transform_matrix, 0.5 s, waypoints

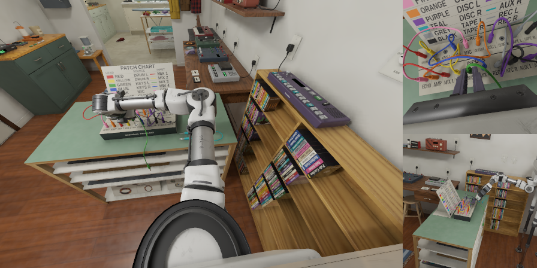R 825 294 884, 60 0 -80, 1 -100 0, 13. Base. Camera 248 -10 1357, 66 -8 -75, -12 -99 0
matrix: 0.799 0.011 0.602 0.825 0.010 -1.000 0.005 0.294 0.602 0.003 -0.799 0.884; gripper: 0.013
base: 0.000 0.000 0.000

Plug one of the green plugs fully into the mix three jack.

matrix: 0.788 0.011 0.616 0.831 0.012 -1.000 0.003 0.295 0.616 0.005 -0.788 0.874; gripper: 0.000
